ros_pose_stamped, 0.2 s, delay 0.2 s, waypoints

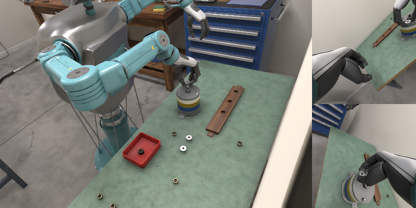R 500 -44 107, 0 0 -100, 77 64 0, 14, tips 15 32 124, 24 61 125, 6 62 125. L 470 230 169, 0 0 -100, -97 25 0, 30, tips 15 -24 125, 23 -70 126, 6 -69 125. Base. Camera 722 -700 606, -38 66 -65, 91 39 -14
right_pose: {position: {x: 0.4999, y: -0.0438, z: 0.1072}, orientation: {x: 0.425, y: 0.905, z: -0.002, w: 0.000}}
right_gripper: {position: 0.0143}
right_thumb: {thumb_x: 0.0146, thumb_y: 0.0325, thumb_z: 0.1240}
right_index: {index_x: 0.0241, index_y: 0.0615, index_z: 0.1255}
right_middle: {middle_x: 0.0063, middle_y: 0.0621, middle_z: 0.1249}
left_pose: {position: {x: 0.4702, y: 0.2305, z: 0.1694}, orientation: {x: 0.614, y: -0.790, z: 0.000, w: 0.001}}
left_gripper: {position: 0.0299}
left_thumb: {thumb_x: 0.0147, thumb_y: -0.0244, thumb_z: 0.1246}
left_index: {index_x: 0.0234, index_y: -0.0695, index_z: 0.1255}
left_middle: {middle_x: 0.0062, middle_y: -0.0691, middle_z: 0.1252}
base: {forward: 0.0000, left: 0.0000, turn_left: 0.000}

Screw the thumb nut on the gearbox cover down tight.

right_pose: {position: {x: 0.5011, y: -0.0429, z: 0.1060}, orientation: {x: 0.780, y: 0.626, z: 0.000, w: -0.001}}
right_gripper: {position: 0.0003}
right_thumb: {thumb_x: 0.0168, thumb_y: 0.0448, thumb_z: 0.1206}
right_index: {index_x: 0.0227, index_y: 0.0547, index_z: 0.1235}
right_middle: {middle_x: 0.0064, middle_y: 0.0553, middle_z: 0.1223}
left_pose: {position: {x: 0.4706, y: 0.2299, z: 0.1697}, orientation: {x: 0.608, y: -0.794, z: 0.001, w: -0.001}}
left_gripper: {position: 0.0304}
left_thumb: {thumb_x: 0.0149, thumb_y: -0.0245, thumb_z: 0.1247}
left_index: {index_x: 0.0234, index_y: -0.0696, index_z: 0.1255}
left_middle: {middle_x: 0.0061, middle_y: -0.0696, middle_z: 0.1252}
base: {forward: -0.0003, left: -0.0005, turn_left: 0.000}
